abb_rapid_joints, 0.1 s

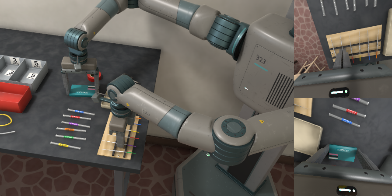R joints 115 82 -126 101 -89 78 -29, 481 -594 14, 0 0 -100, 73 -68 0, 109. L joints 86 -21 -92 61 86 -88 -151, 535 -280 20, 0 0 -100, -80 -60 0, 3. Torso joints 611. Camera 949 204 844, -54 -49 -68, -72 69 7
T_ROB_R: MoveAbsJ [115.1,82.2,-126.2,101.1,-89.0,78.3,-29.1], vmax, fine, tool0;
T_ROB_R: g_MoveTo 108.8;
T_ROB_L: MoveAbsJ [85.6,-21.2,-91.6,61.5,86.4,-87.6,-150.5], vmax, fine, tool0;
T_ROB_L: g_MoveTo 3.0;
Set_torso [610.6];

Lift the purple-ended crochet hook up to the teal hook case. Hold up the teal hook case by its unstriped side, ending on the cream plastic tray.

T_ROB_R: MoveAbsJ [115.0,82.2,-126.2,100.9,-88.9,78.2,-29.2], vmax, fine, tool0;
T_ROB_R: g_MoveTo 98.7;
T_ROB_L: MoveAbsJ [85.6,-21.1,-91.6,61.6,86.4,-87.6,-150.5], vmax, fine, tool0;
T_ROB_L: g_MoveTo 0.0;
